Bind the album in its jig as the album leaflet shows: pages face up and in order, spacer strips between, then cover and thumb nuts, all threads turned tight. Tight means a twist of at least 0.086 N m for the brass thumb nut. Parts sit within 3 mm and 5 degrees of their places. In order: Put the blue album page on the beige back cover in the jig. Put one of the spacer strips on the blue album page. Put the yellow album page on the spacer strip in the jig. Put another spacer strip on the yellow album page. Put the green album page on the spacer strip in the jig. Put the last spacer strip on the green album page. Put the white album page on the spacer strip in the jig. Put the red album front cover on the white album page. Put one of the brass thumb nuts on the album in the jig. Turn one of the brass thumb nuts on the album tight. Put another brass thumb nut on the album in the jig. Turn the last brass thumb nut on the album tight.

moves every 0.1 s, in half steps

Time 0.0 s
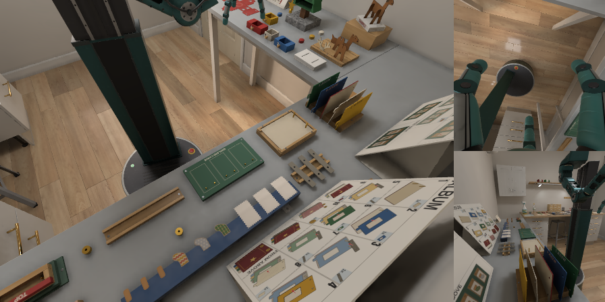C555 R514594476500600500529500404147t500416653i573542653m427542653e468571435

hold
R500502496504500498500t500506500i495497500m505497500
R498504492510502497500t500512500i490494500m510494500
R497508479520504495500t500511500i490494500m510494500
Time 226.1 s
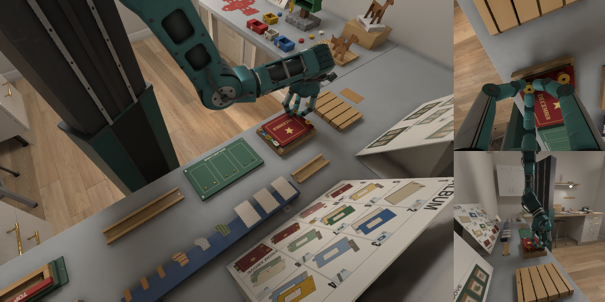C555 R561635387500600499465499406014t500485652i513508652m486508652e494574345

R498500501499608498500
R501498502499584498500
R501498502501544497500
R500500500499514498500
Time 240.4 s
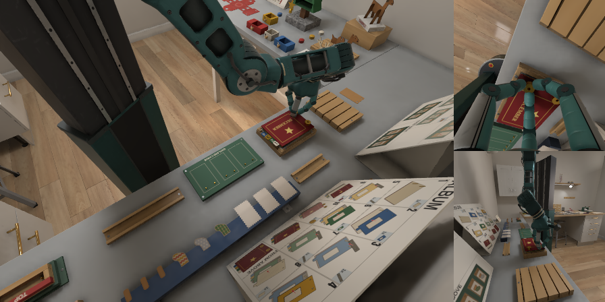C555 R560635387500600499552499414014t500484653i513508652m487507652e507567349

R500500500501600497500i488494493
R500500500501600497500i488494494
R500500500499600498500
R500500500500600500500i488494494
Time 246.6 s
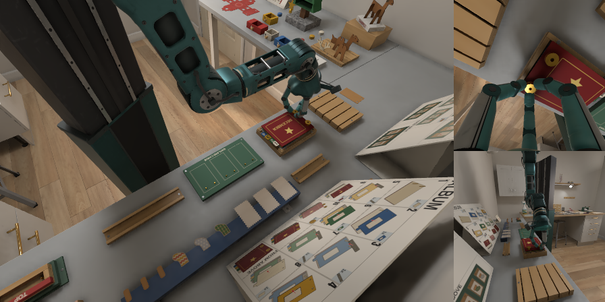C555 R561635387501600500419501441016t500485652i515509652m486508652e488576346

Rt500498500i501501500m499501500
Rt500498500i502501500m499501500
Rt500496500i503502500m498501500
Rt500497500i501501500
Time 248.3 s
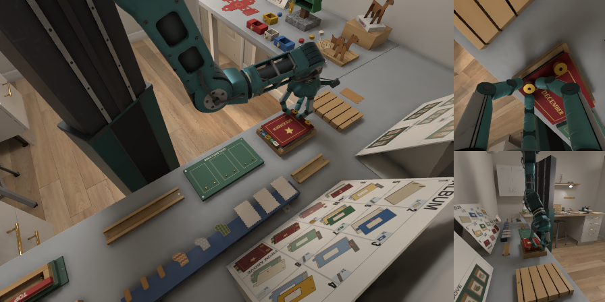C555 R560635387500600499454499411026t500479652i518511652m481511652e492575345

R503498501502418499500
R503498501503460501500
hold
R500500500500500500500
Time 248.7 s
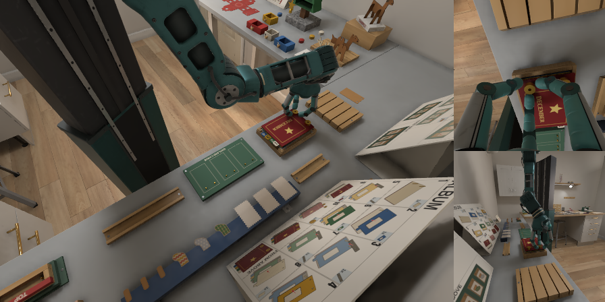C555 R561635387500600500490500400026t500479652i518511652m481511652e497573346

hold
Rt500501500
Rt500505500i497498500m503498500
hold
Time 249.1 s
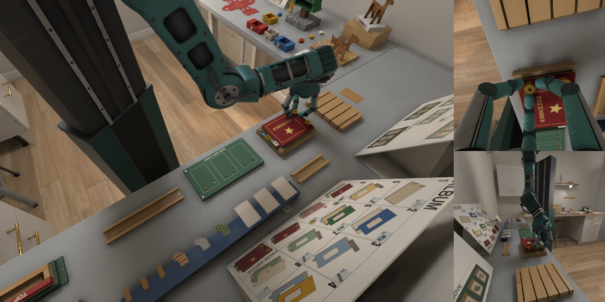C555 R561635387500600500490500401024t500480652i518510652m482511652e497573346

Rt500505500i497498500m503498500
Rt500504500i497498500m504498500
Rt500505500i497498500
Rt500499500i499499500m499500500
Rt500505497i494497497m506497497
Rt500511494i487492492m514492492
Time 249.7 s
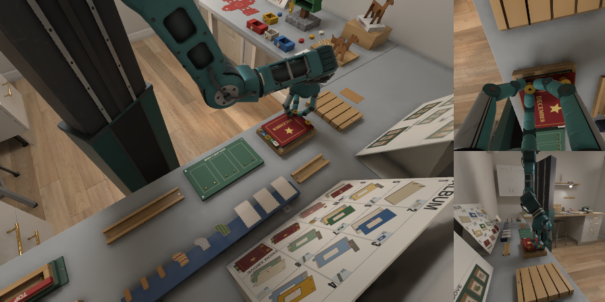C555 R561635387500600500490500401016t500485652i514508652m485509652e497573346

Rt500514493i484491490m517490490
Rt500511495i487493493m513492493
R499498498500522500500t500510495
R499498498500552500500
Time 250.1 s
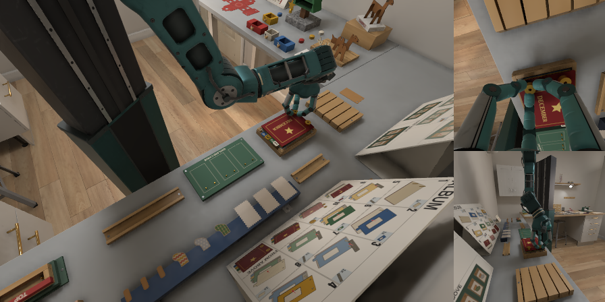C555 R561635387500600500484500401013t500486652i514508652m486508651e496573346

R499500498500572500500
R500500500499578498500
R499500498499578498500t500512494i485491491m515492492
R497498499500578500500t500514493i483490490m517490490
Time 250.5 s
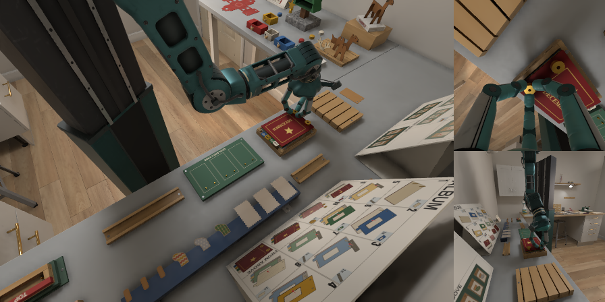C555 R561635387500600500431500427013t500486652i513507651m486508652e490575345

R498498501500556500500t500514492i483490489m519489488
R499498503499526498500
Rt500515492
hold
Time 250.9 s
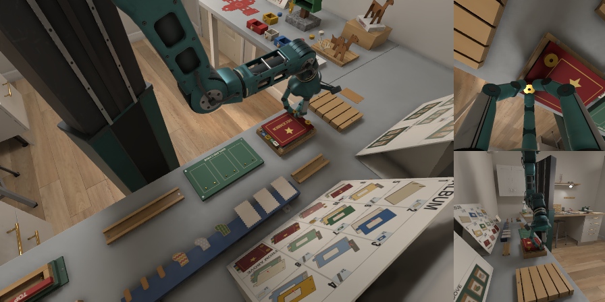C555 R560635387501600500419500441013t500485652i513507651m486508651e488576346

R500500500
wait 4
Rt500509496i491494495m510494495
Rt500501500i499499500m501499500
Rt500499500i501500500m499500500
Rt500499500i501501500m499501500
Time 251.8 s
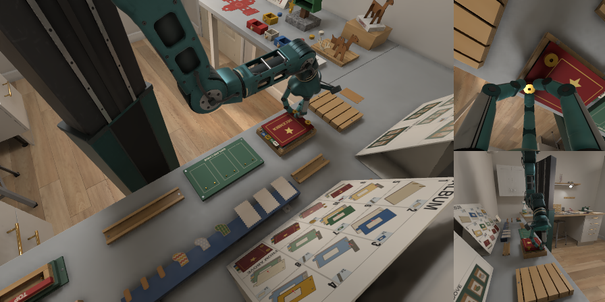C555 R560635387501600500419500441016t500484653i514508652m485509652e488576346

Rt500498499i501501499m499501499
Rt500498499i502501499m498501499
Rt500497500m497502500
Rt500497500m498501500
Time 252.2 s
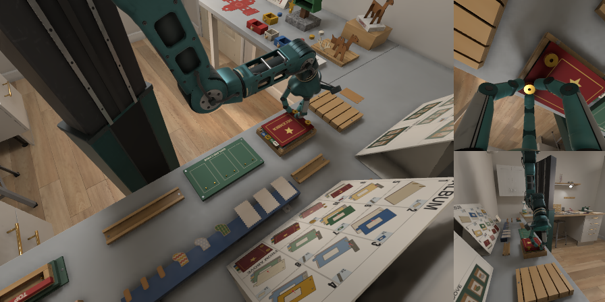C555 R561635387501600500419500441022t500480652i516509651m482510652e488576346

Ri502501501m499501501
Rt500498500i502501501
hold
Rm499500501
Rm499500500
R500496500500498500500t500494500i505503500m494503500
R500486500500494500500t500489501i510506501m488507500
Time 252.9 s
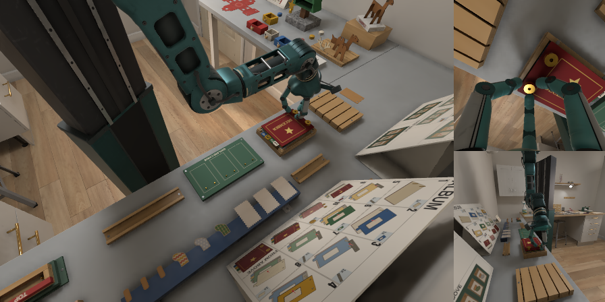C555 R560635387501600500420500441028t500477652i519511652m481511652e488576346

R499472498500488500500t500485500i514508500m486508500
R496454497500482500500t500489500
R483444488501474502500i507504500
R463444474501470502500
